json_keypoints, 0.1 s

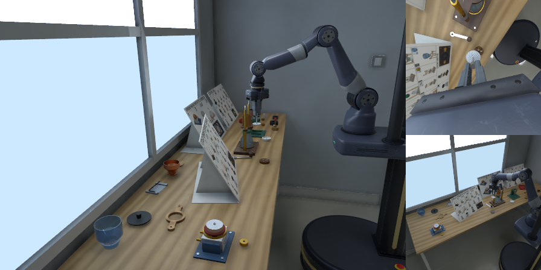R 559 146 1040, 0 -1 -100, -71 -70 0, 12. Base. Camera 368 1645 1420, 29 -90 -31, -95 -29 -4
{"arm": {"points": [558.6, 147.0, 1160.0, 570.2, 157.2, 1039.9, 547.6, 135.1, 1040.0]}, "base": [0.0, 0.0, 0.000]}

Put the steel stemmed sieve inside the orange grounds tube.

{"arm": {"points": [559.0, 146.7, 1160.0, 566.3, 152.7, 1040.0, 552.0, 138.7, 1040.1]}, "base": [-4.1, -38.0, -0.002]}
